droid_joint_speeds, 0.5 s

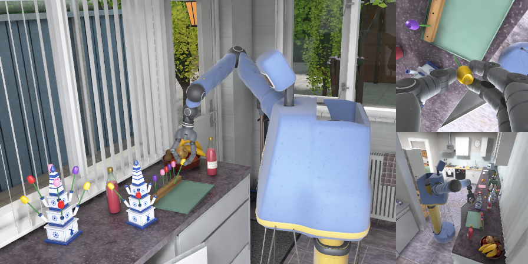R joints 133 48 -124 136 -65 8 -16, 596 -225 1205, 19 7 -98, -97 -17 -20, 14, tips 0 -18 176, 15 19 178, -15 18 178. Torso joints 816. Base. Camera -47 1626 1950, 27 -92 -29, -96 -27 -5

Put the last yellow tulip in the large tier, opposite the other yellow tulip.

[-0.08, -0.34, 0.15, 0.01, 0.15, -0.23, 0.18, 1.00, 0.000, 0.000, 0.000, 0.000, 0.000, 0.000, 0.000, 0.000, 0.000, 0.001, 0.000, 0.000, 0.000]
